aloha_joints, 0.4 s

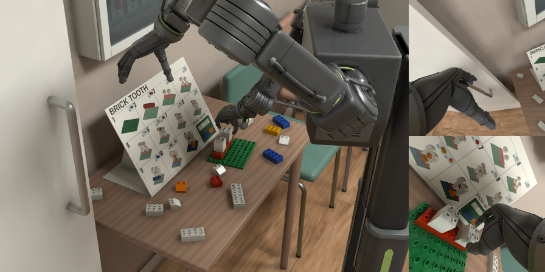R joints -6 75 -55 110 -18 -59 109, 319 -452 70, 5 -27 -96, 90 -41 16, 28, tips 10 11 104, 12 66 105, 6 37 56, -8 35 48, -19 34 44. L joints 138 28 -115 117 90 -68 86, 471 53 518, 0 0 -100, -100 0 0, 81, tips 13 10 103, 18 -89 104, 3 -90 105, -11 -90 102, -24 -88 86. Torso joints 812. Base. Camera 248 1093 1058, 8 -83 -55, -100 -10 0
[2.413, 0.495, -2.016, 2.035, 1.573, -1.183, 1.500, 1.00, 0.013, 0.010, 0.103, 0.018, -0.089, 0.104, 0.003, -0.090, 0.105, -0.011, -0.090, 0.102, -0.024, -0.088, 0.086, -0.108, 1.317, -0.958, 1.913, -0.312, -1.033, 1.899, 0.34, 0.010, 0.011, 0.104, 0.012, 0.066, 0.105, 0.006, 0.037, 0.056, -0.008, 0.035, 0.048, -0.019, 0.034, 0.044, 0.812, 0.000, 0.000, 0.000]

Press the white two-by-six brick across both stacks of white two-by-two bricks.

[2.413, 0.495, -2.016, 2.035, 1.573, -1.182, 1.501, 1.00, 0.013, 0.010, 0.103, 0.018, -0.089, 0.104, 0.003, -0.090, 0.105, -0.011, -0.090, 0.102, -0.024, -0.088, 0.086, -0.136, 1.354, -0.980, 2.162, -0.351, -1.061, 1.799, 0.41, 0.013, 0.008, 0.104, 0.012, 0.070, 0.105, 0.006, 0.036, 0.062, -0.008, 0.034, 0.054, -0.018, 0.033, 0.047, 0.812, 0.000, 0.000, 0.000]
